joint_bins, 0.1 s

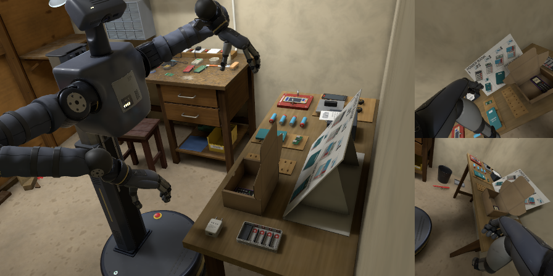R joints 26 101 -42 134 100 -36 -23, 356 -290 128, 0 0 -100, 60 80 0, 57, tips 15 10 124, 21 83 126, 4 83 126, -13 83 121, -28 85 109. L joints 109 46 -75 116 80 -97 68, 489 153 368, 0 0 -100, -100 0 0, 96, tips 15 12 123, 21 -106 124, 4 -106 125, -13 -107 122, -28 -104 102. Torso joints 691. Base. Camera 877 -850 780, -40 74 -53, 91 41 -12

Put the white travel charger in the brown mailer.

127 126 129 127 125 127 131 153 128 128 128 128 128 128 128 129 128 128 128 128 128 129 128 128 128 128 127 128 128 128 255 128 128 128 128 128 128 128 128 128 128 128 128 128 128 128 128 128 128 128
